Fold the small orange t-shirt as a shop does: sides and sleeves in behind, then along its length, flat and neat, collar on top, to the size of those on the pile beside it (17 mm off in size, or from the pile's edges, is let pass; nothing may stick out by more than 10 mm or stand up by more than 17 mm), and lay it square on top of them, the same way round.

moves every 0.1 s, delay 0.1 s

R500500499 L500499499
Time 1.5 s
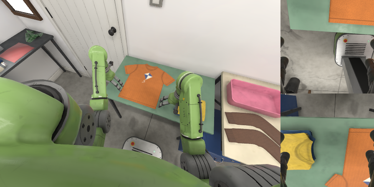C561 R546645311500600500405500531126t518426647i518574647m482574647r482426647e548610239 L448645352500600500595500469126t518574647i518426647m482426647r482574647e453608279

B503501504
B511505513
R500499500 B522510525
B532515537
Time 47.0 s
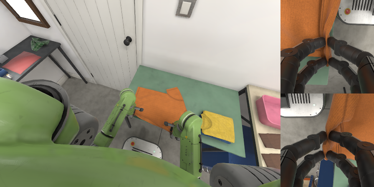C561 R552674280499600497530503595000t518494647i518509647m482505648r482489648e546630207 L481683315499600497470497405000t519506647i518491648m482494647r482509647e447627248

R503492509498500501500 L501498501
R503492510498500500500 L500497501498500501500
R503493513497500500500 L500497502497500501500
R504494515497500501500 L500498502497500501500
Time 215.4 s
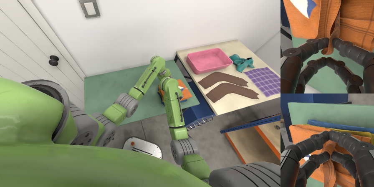C561 R563666336546588515416548475000t518499647i518508648m482513645r482498645e545628252 L551666375546588514416548475000t519513646i518497646m482494647r482503647e480618302

R495504498 L494504497500500501500
R496504498 L495504498
R496503498 L496503498
R497501498
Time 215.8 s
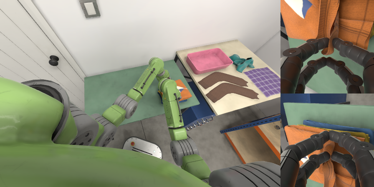C561 R561668336545588515415547475000t518499647i518508648m482513645r482498645e545628252 L549668374545588514415547475000t519513646i518497646m482494647r482503647e479619300

hold
hold
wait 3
R500500500 L500500500
hold
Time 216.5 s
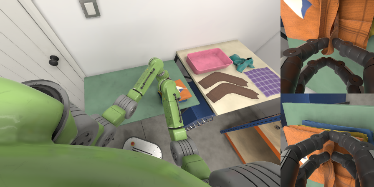C561 R561668336545588515415547475000t518499647i518508648m482513645r482498645e545628252 L549668374545588514415547475000t519513646i518497646m482494647r482503647e479619301

R500499499
hold
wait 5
R499501499 L499500499
R498502498 L498501499
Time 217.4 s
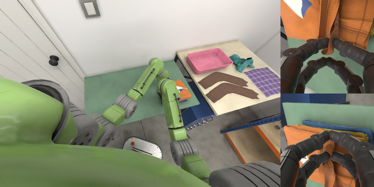C561 R561668336545588515415547475000t518499647i518508648m482513645r482498645e545628252 L549668374545588514415547475000t519513646i518497646m482494647r482503647e479619301

R497503498 L498502498
R496503498500500501500 L498503498
R495504498 L497504498500500501500
R495505497 L496505498
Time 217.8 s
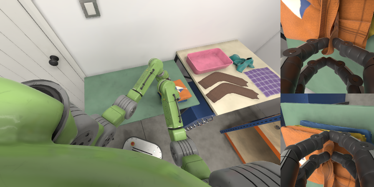C561 R560670335544588515415547475000t518499647i518508648m482513645r482498645e545629251 L549670374545588514415547475000t519513646i518497646m482494647r482503647e479619300

R496505497500501500500 L496505498
R496505498 L497505498
R495504498500500501500 L497505498
R496503498 L497504498500501501500
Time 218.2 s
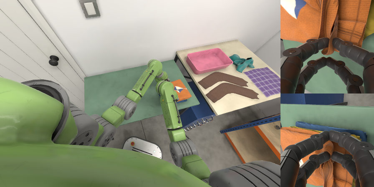C561 R558672335544589514415546476000t518499647i518508648m482513645r482498645e544629251 L547672374544589514415546475000t519513646i518497646m482494647r482503647e478620299

R497503498 L497503499
R498502498 L498502499
R498501498
hold
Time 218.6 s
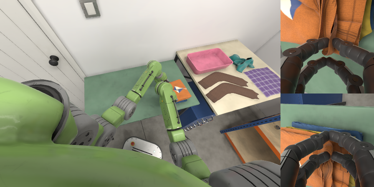C561 R557674334544589514414546476000t518499647i518508648m482513645r482498645e544630250 L546674373543589514414545476000t519513646i518497646m482494647r482503647e478621299

hold
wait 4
R500499499500501501500i500460471 L500499499500500501500r500460470
R500499499500501503500t500517488i500470480m500474486r500524484 L500499499500500502500t500481491i500525483m500528481r500471480
R500499499499500503500t500494497i500496494m500495497r500498497 L499498499499500503500t500499497i500499496m500502494r500499494
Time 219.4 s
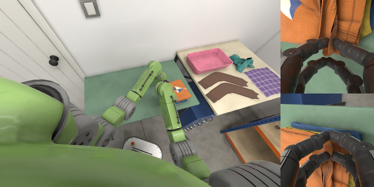C561 R556674334542589514414545477000t518498647i518508648m482513645r482498645e544630250 L546674373543589514414545476000t519513646i518497646m482494647r482503647e478620300

R500498499499500503500t500476500i500518499m500513501r500477501 L499498499499500503500t500513500i500478500m500481499r500521499
R499498499499500503500i500522501m500517502r500474502 L499498499499500504500t500517501i500474501m500478500r500525500
R499498499499500504500t500482501i500520502m500518502r500476502 L499498499499500504500t500516502i500475502m500480502
R499498499498500505500m500508501r500489501 L498498499499500505500t500506501i500489501m500490501
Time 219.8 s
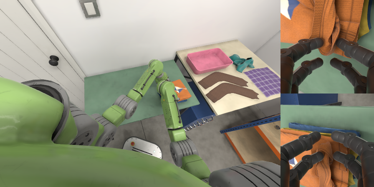C561 R556673334538592512412540476030t518476647i518522646m482524646r482477646e545629251 L546673373538592512412540475033t519526646i518477646m482477646r482522646e480619301

R499498499498500506500r500497500 L498499498498500506500i500497500
R498499499498500507500r500501500 L498498498497500506500t500499500
R498499499498500507500 L498498498497500507500t500499500i500501500
R497498498498500507500 L498498499498500508500
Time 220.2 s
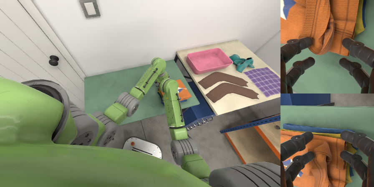C561 R555673334529595509408531475041t518472646i518528646m482529647r482471647e546628253 L545673373530595509409531474043t519530647i518470646m482472647r482529646e483615304

R497498498498500507500 L497499498498500508500
R497498498498500507500 L496498498498500507500
R496498498498500507500 L496498498498500506500
R496499498498500506500 L496498498498500506500
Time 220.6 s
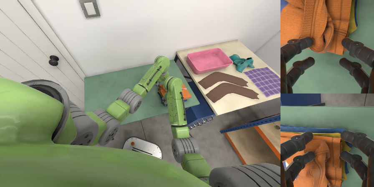C561 R554673333519598507405520474041t518472646i518528646m482529647r482471647e547627254 L543673372519598506406520473042t519529647i518471646m482471647r482529646e486612306

R496499498498500506500 L496498498498500506500
R496499498498500506500 L496499498498500506500
R496499498498500505500 L496499498498500505500e506496505
L497499498499500503500e503499503
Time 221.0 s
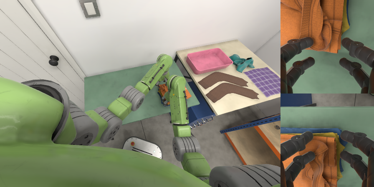C561 R552672333510599503404510473041t518472646i518528646m482529647r482471647e547627255 L542673372510599503404511473042t519529647i518471646m482471647r482529646e489609308

Le502500501
hold
hold
R499496499500500501500t500494500i500506500m500506500r500494500 L499496499500500501500t500506500i500494500m500494500r500506500
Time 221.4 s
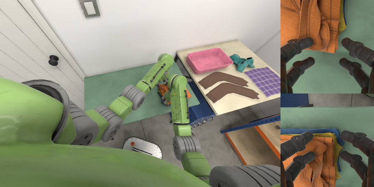C561 R552672332509600503404509473041t518472646i518528646m482529647r482471647e547626255 L541672372509600503404509472042t519529647i518471646m482471647r482529646e489609308

R498493499499500502500t500488500i500512500m500511500r500489500 L499492499499500502500t500511500i500488500m500488500r500511500
R498491499499500503500t500486500i500515500m500514500r500486500 L499490498499500503500t500514500i500486500m500485500r500514500
R498490500499499504500 L498489498499500504500
R499490500499499504500 L499488499499500504500
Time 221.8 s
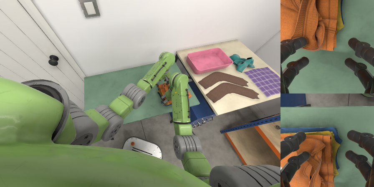C561 R551668332504600502404505473069t518458646i518542647m482542647r482458647e548625256 L540668371504600501404505472068t519543647i518458646m482458647r482542647e490606309

R499490500498500504500 L500489499499500504500m500498500
R500492501498500505500 L500492499498500505500
R502495501498500505500 L501494500498500505500i500499500
R505497502498500505500 L505497501498500505500
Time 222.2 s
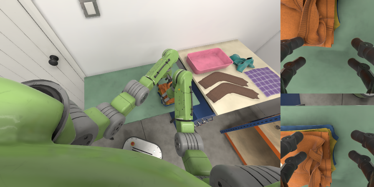C561 R551665333497600499404497472072t518456646i518544646m482544647r482456647e549622259 L541665371497600499404497472072t519544647i518457646m482456647r482544646e494601312

R507498502498500506500 L508498501498500506500
R509498503499500505500 L510497501499500505500
R510498503499500504500 L510497501499500504500
R508499502499500504500 L509498501499500503500
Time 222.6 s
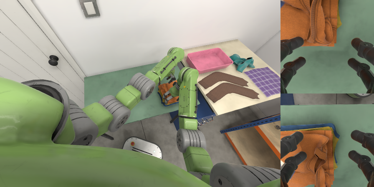C561 R554665334490599496405489472072t518456646i518544646m482544647r482456647e551621262 L544665372490599496404489473072t519544647i518456646m482456647r482544646e501594316

R507499502499500503500 L507498501500500502500
L503499500500500501500
hold
hold
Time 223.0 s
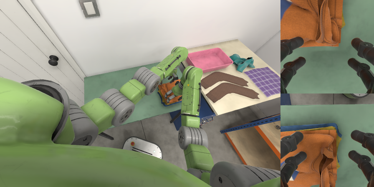C561 R556665335487599495405486473072t518456646i518544646m482544647r482456647e553620263 L547664373487599495405486473072t519544647i518456646m482456647r482544646e504590318

hold
hold
R499499500 L498499498
hold
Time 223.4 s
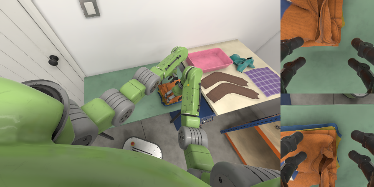C561 R556665335487599496405486472072t518456646i518544646m482544647r482456647e553620263 L547664373487599496405487473072t519544647i518456646m482456647r482544646e504590318

hold
hold
R498502500 L497502499
R498505500 L497505499
R497506500 L496506498
